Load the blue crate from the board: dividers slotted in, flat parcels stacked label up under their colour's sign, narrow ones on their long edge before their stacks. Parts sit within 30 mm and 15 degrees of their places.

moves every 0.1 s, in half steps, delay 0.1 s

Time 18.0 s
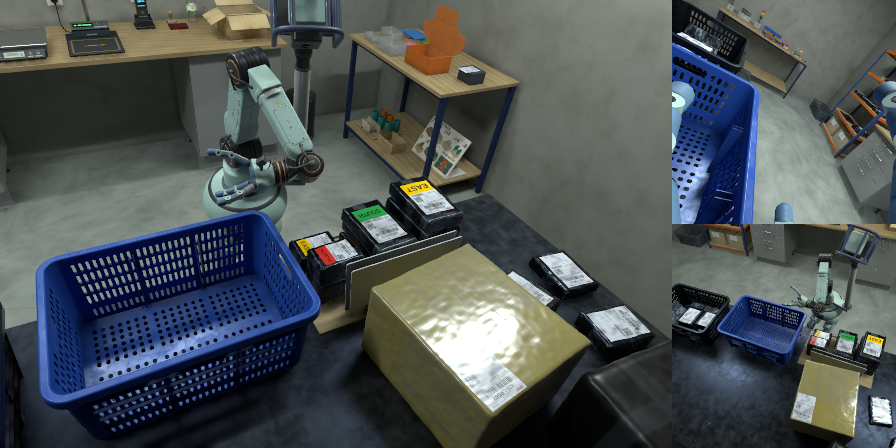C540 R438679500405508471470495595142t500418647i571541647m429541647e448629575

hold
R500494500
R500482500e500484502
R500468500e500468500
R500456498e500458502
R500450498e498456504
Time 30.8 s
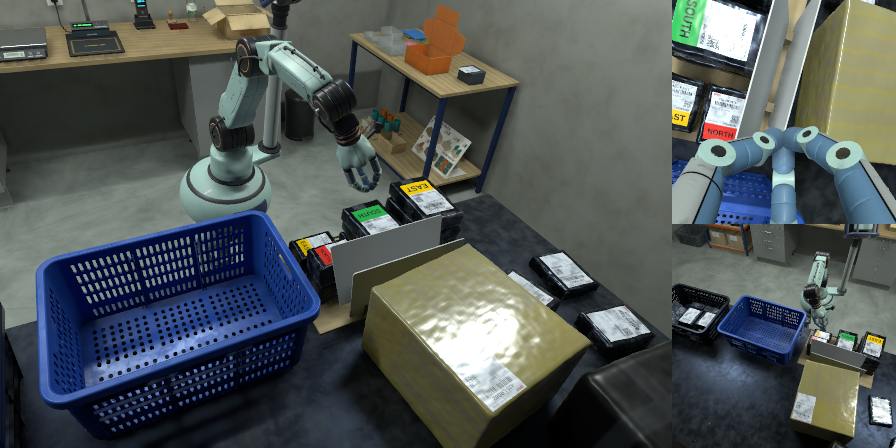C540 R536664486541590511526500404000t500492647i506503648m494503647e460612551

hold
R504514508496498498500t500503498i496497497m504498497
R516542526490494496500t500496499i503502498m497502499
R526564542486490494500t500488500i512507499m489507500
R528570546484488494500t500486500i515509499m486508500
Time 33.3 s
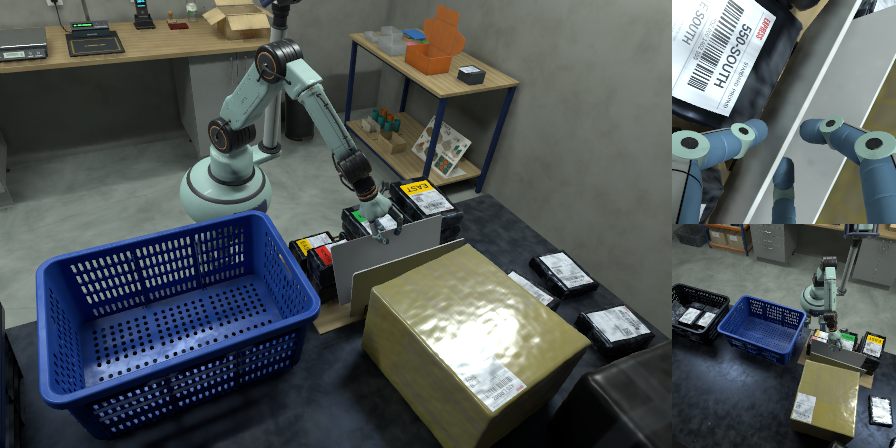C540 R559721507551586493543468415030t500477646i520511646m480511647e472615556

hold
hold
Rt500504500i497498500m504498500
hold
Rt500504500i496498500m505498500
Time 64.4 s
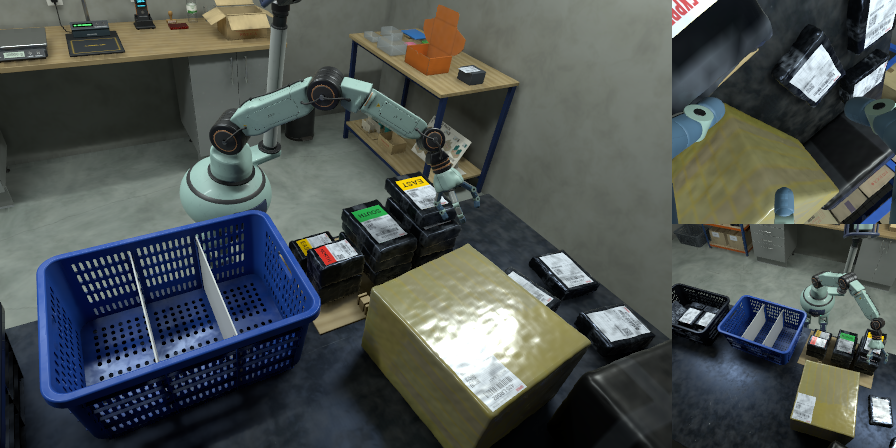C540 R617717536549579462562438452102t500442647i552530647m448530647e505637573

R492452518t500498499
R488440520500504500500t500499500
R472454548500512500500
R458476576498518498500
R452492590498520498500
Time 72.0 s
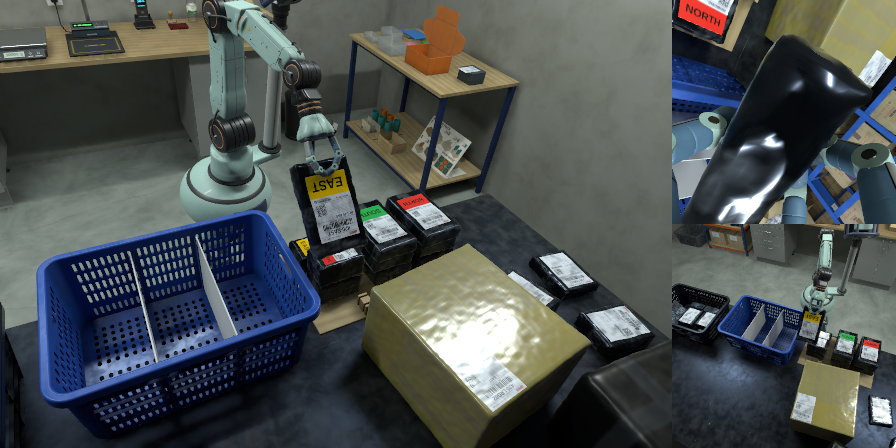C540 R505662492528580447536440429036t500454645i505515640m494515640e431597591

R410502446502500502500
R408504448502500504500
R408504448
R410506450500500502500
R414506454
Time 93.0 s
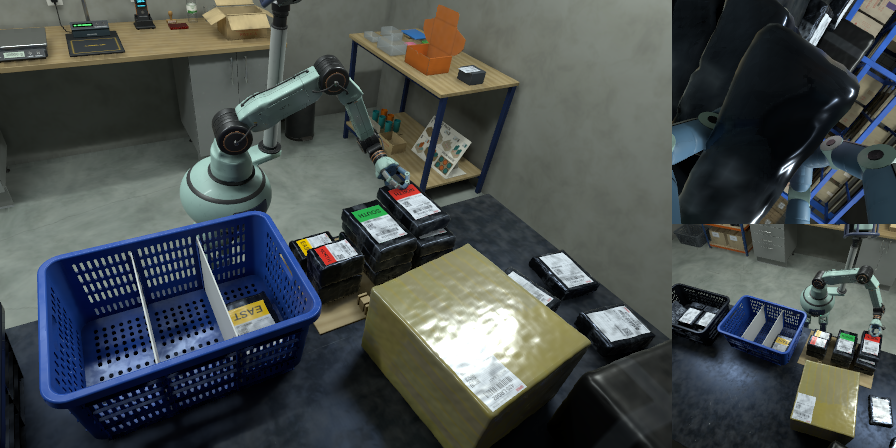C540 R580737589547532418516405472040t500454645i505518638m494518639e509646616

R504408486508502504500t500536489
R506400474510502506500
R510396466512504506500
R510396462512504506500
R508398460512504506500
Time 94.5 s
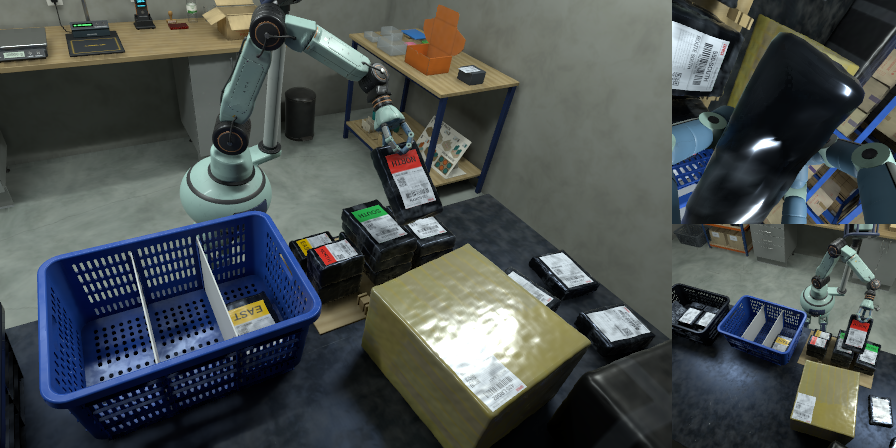C540 R563676548535565432529424442036t500454645i505515639m494515640e462603585

R426474426506502504500
R428474426508502506500
R428474426508500506500
R426474426508500504500
R426474426506502504500
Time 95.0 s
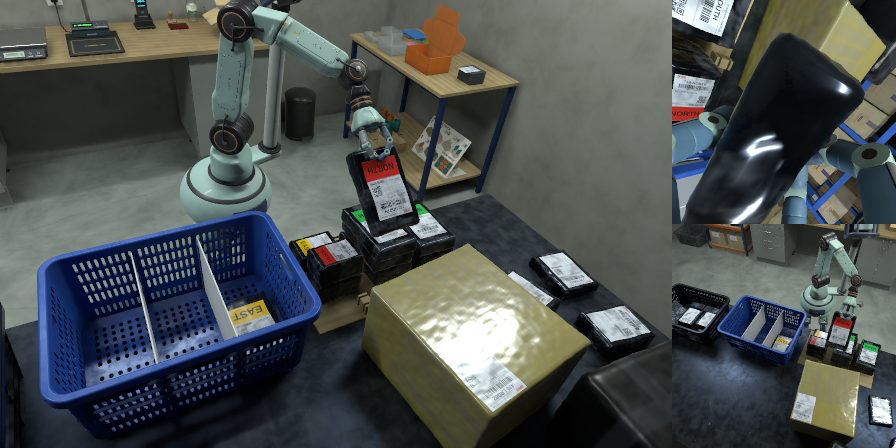C540 R543670526532572439533431436036t500454645i505515639m494515640e443598583

R426476428506502504500
R424478428506502504500
R422480430506500504500
R418482430504500504500
R416484434504502504500
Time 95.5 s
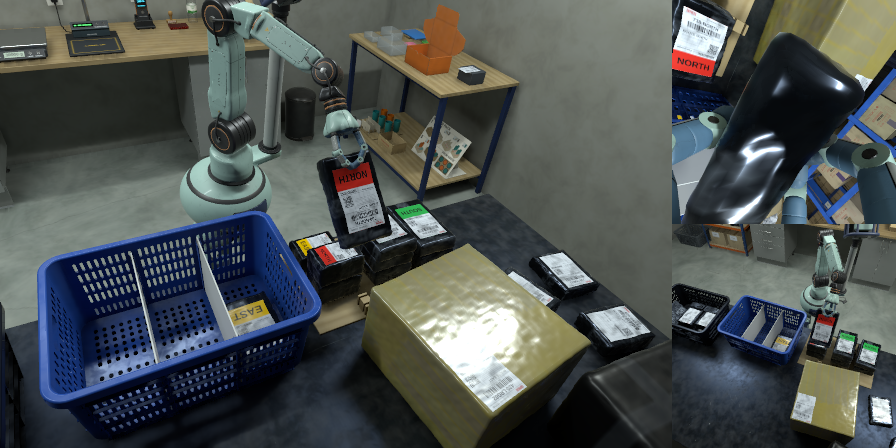C540 R523665506530578444535437431036t500454645i505515639m494515640e432597587

R414488438504502504500
R414492440502500504500
R410496440502500504500
R410498444
R408500446500502502500
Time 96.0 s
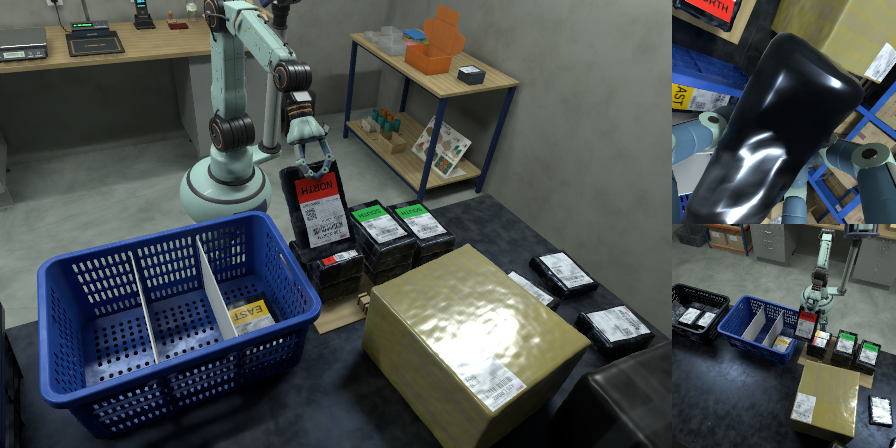C540 R499663488528581448536441428036t500454645i505515639m494515640e432597592

R406504450500502502500
R406506450502500502500
R406506450
R406504450500502502500
R406504450
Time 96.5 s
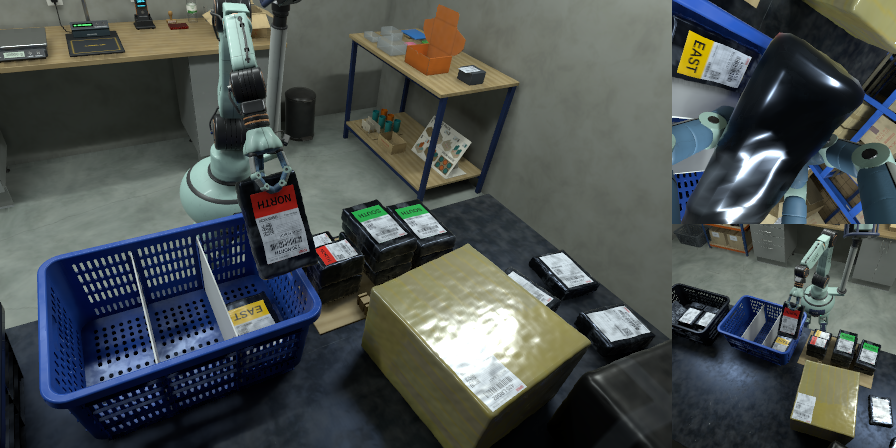C540 R474664473527582449537442427036t500454645i505515639m494515640e436597590

R406504450500502502500
R406506450
R406506450500500502500
R406504450
R408504450500502502500
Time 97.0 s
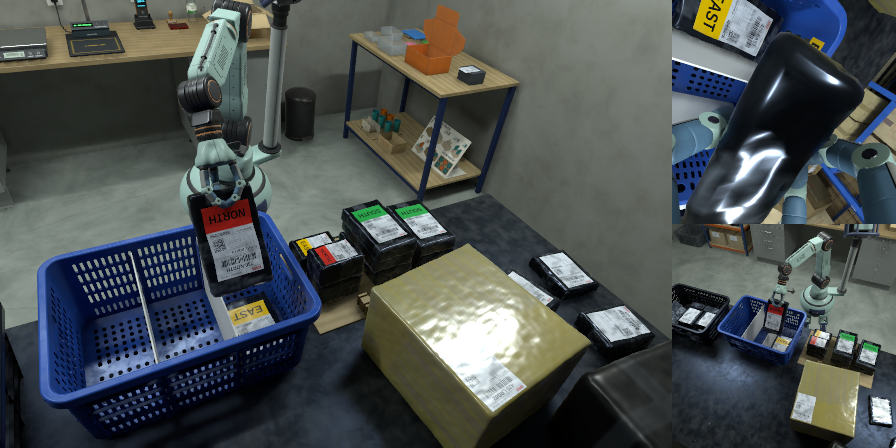C540 R448666459526583450537444426036t500454645i505515639m494515640e438598578

R412504452
R416504456
R424502460500500500500
R438502468
R456500476
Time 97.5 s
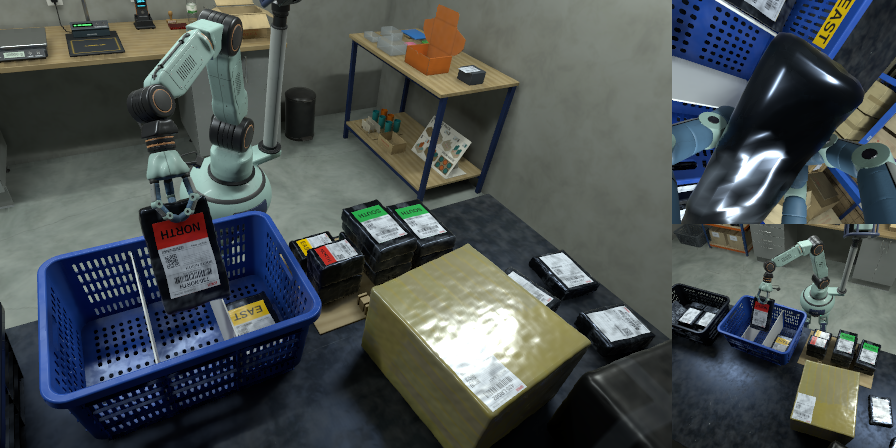C540 R425668446526584451537445425036t500454645i505515639m494515640e432602562

R474498486498502502500
hold
hold
hold
hold
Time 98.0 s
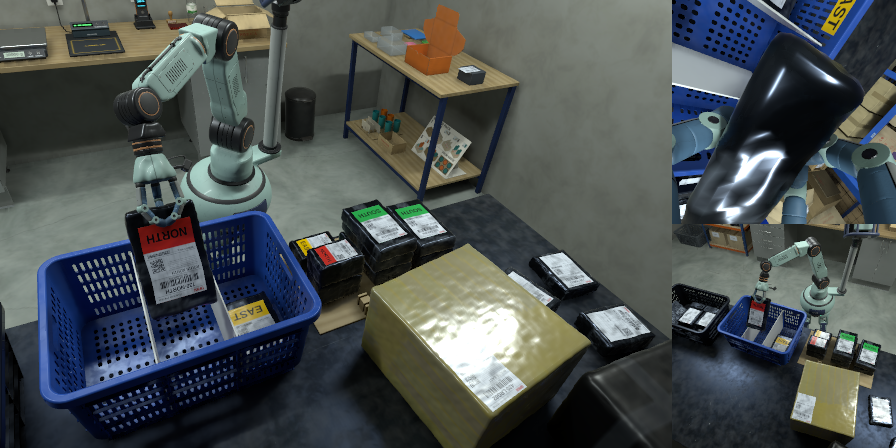C540 R420668443524584451537445425036t500454645i505515639m494515640e430603557

R504538492
R508578484498500498500
R510596480
R510594482
R508592484
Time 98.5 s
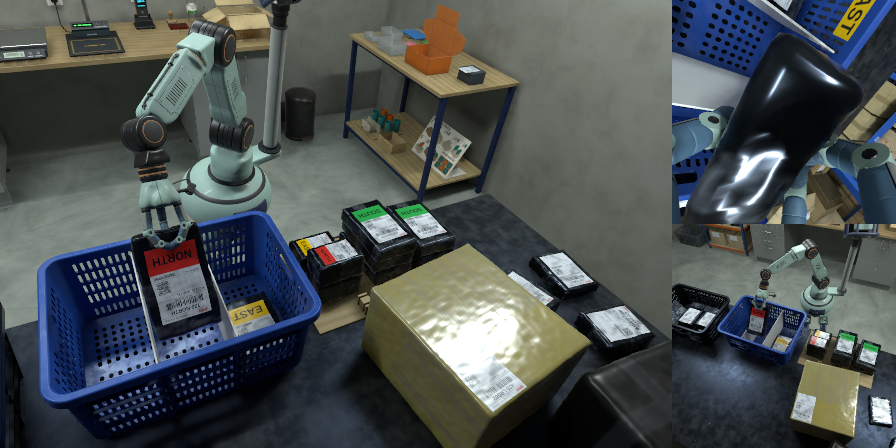C540 R422685440525583451537445425036t500454645i505515639m494515640e429606552

R508592482
R510592480
R510592482
R508590484
R508582484
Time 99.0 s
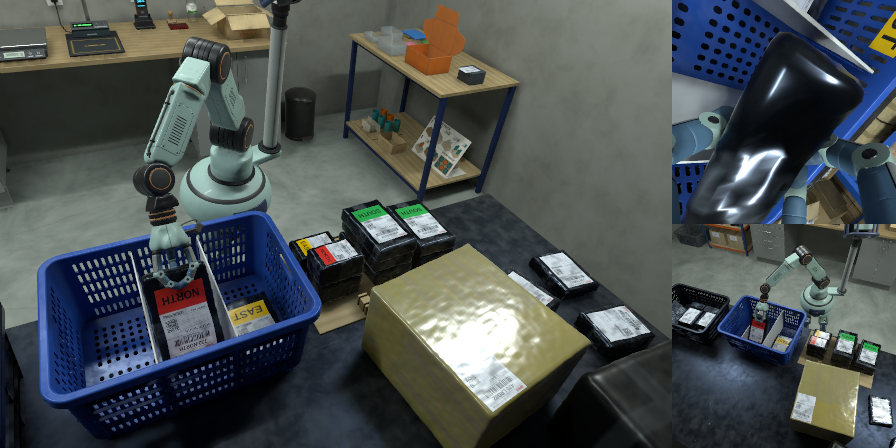C540 R425711434525583451537445425036t500454645i505515639m494515640e428613540

R506562490
R504542496
R502532498
R500526498
R500514498
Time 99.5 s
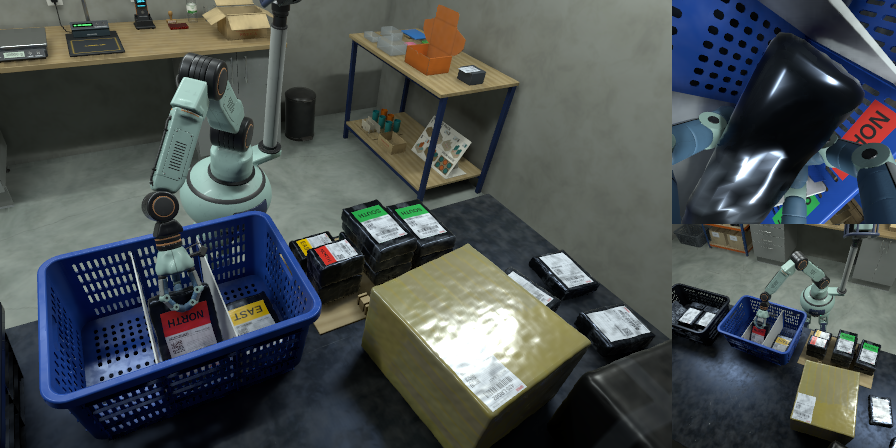C540 R426727432524583451537445425036t500454645i505515639m494515640e427620530

hold
hold
hold
hold
R500502500500498500500t500528493i485487488m515486488
R502504498t500510499i495494497m505494497
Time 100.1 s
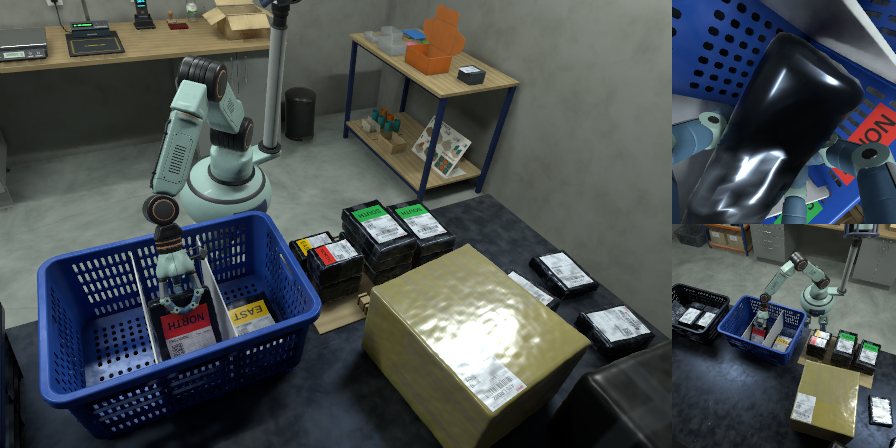C540 R426728432525583451537445425036t500454645i505515639m494515640e427621529

R502504496t500499500i501500500m499500500
R502502498t500497500i503501500m498501500
R502502498t500496500i504502500m496502500
R502504498t500485500i528513505m472513505
R500506496t500469499i543516507m458516506
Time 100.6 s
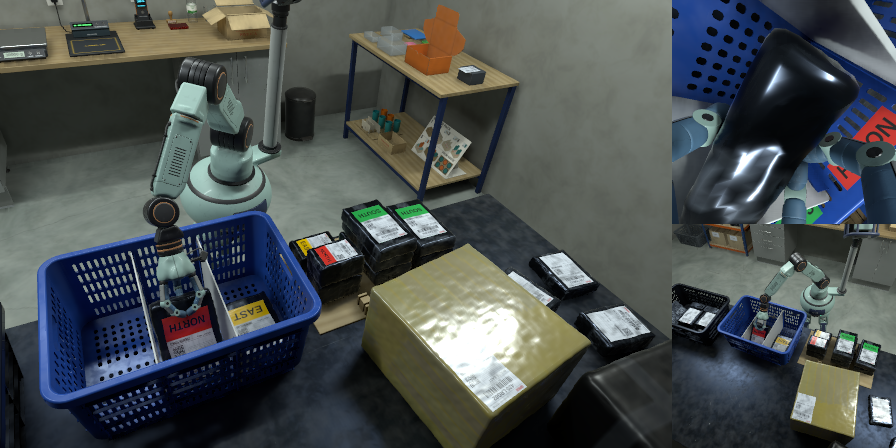C540 R427729431525583451537445425044t500448646i509517640m491517641e427622528

R502506496t500465497i548518506m450520505
R502504496i537513501m464513501
R502504496t500492499i521508499m479508499
R502506496i510504499
R502506496t500505502m496501499
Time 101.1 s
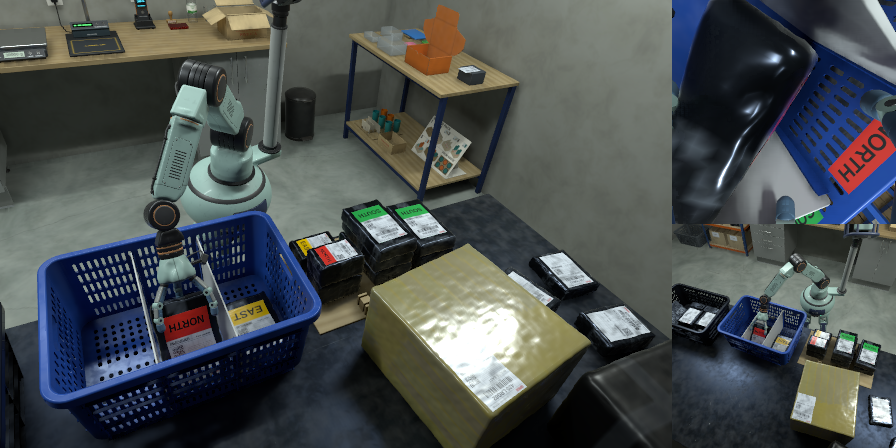C540 R427731430525583451537445425142t500410643i563537647m437538647e427623527

R502506496t500506503
R502508498t500508504
R496520508t500508504
R492532518t500508504
R490538522t500506503
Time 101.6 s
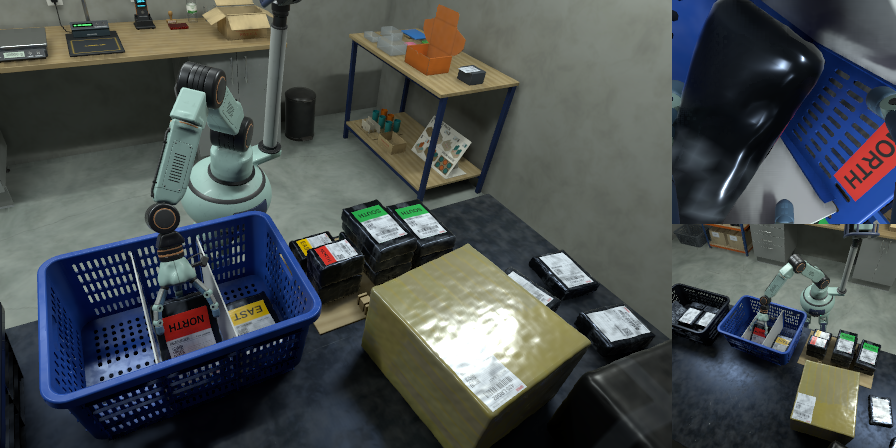C540 R426735432525583451537445425141t500417646i565539647m434538646e426624526

R490540522t500505502
R490542520
R492544518
R494544516t500501500
R494544516
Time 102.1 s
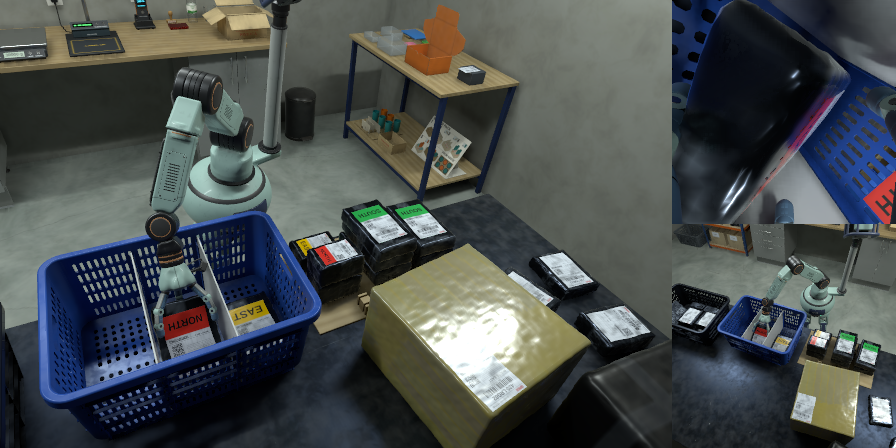C540 R423745437525583451537445426138t500420648i565539647m434538646e424627524

R494546516
R496544514
R498540508t500501500
R498534504
R500530504
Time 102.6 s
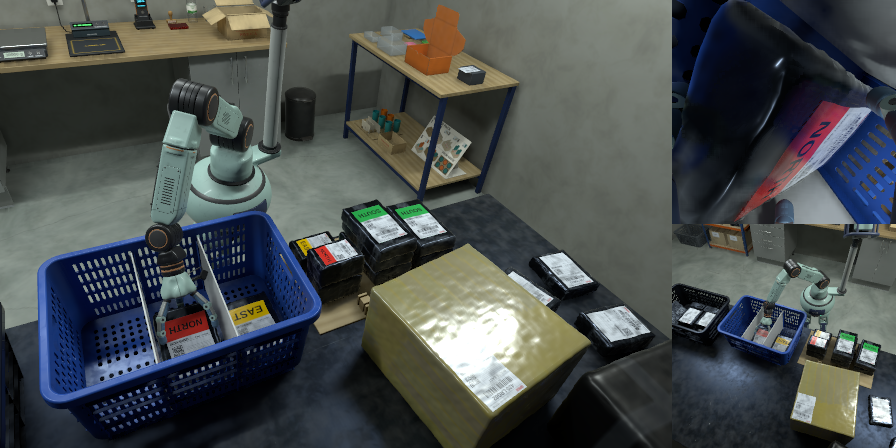C540 R422757440525583451537445426139t500419647i565539647m434538646e422632519

R500524502t500502501
R500516500
Rt500504502
Rt500505502
Rt500506502
R500500500t500506502i502500500m498501500
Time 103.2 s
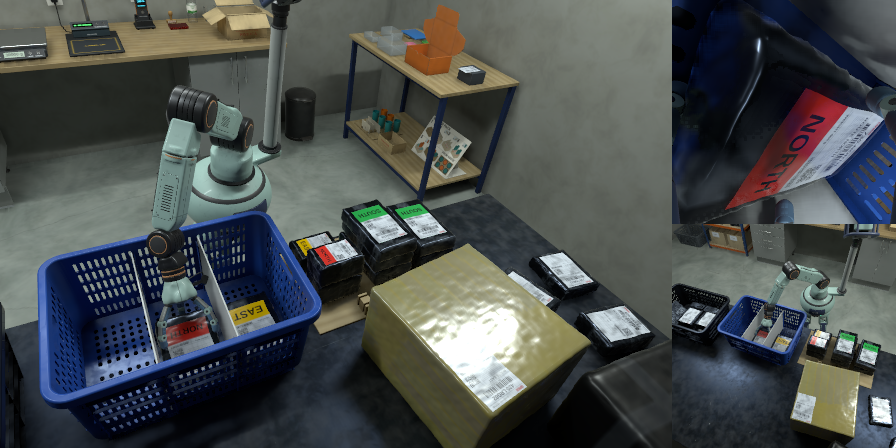C540 R422762441525583451537445425141t500417646i565539647m434538646e422635517

R498498506t500507502
R496498510
R494498514t500505501
R494496514500500500500t500505501
R494490514
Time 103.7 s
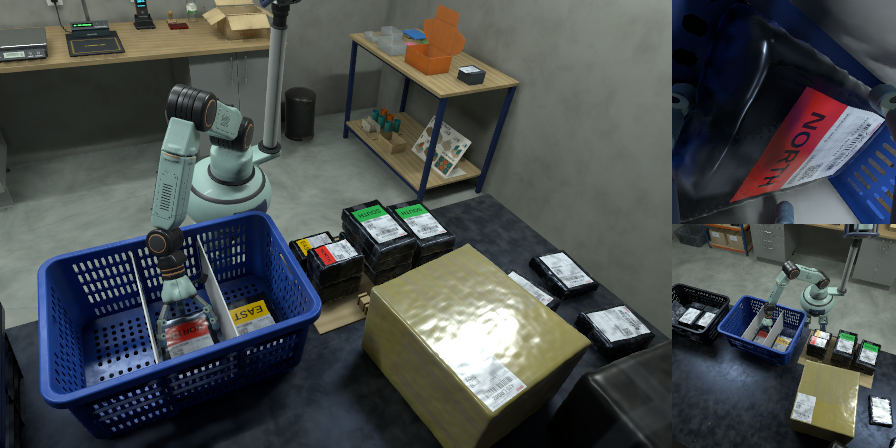C540 R421762443525583451537445426141t500421647i567539647m432540646e421635517

R494482514t500505501
R496458512t500501500
R496432508t500497499
R498408504
R500390502t500497499
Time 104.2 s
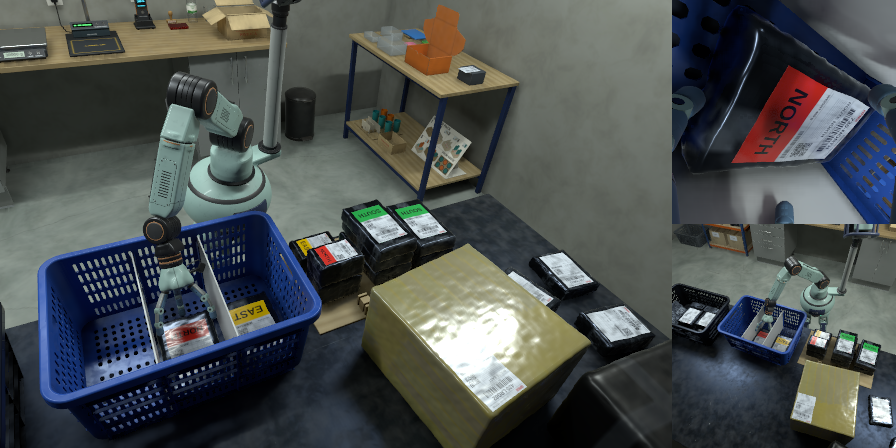C540 R419752446525583450537445426138t500425648i567539647m432539646e421628523

R500382500
R498382500
R498384498
R500384500
R504384504
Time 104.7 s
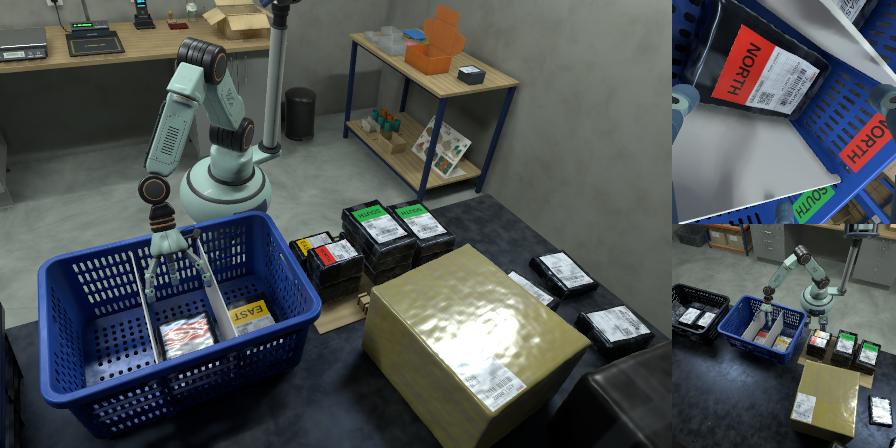C540 R419720446525583450537445426140t500422647i567539647m432539646e425612541

R514388510
R540412530
R562442548
R546472536500500500500
R516492512
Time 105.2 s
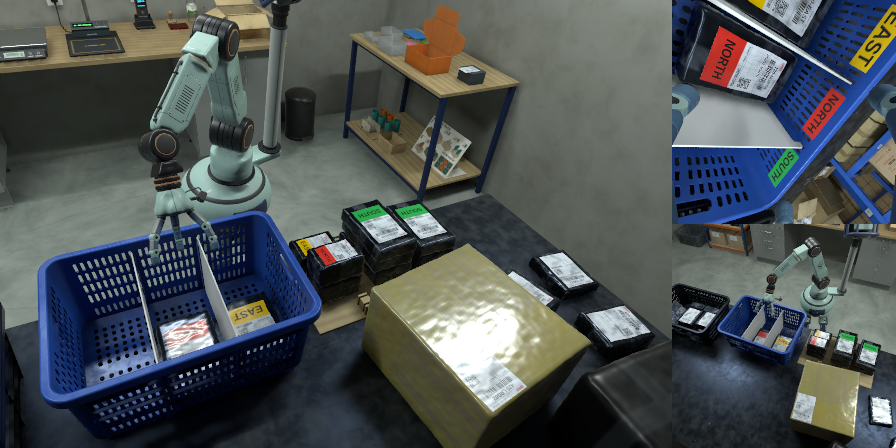C540 R427695452525583451537445426140t500422647i567539647m432539646e432603559

hold
hold
hold
hold
R542500532500498500500t500512500i490494500m511493501
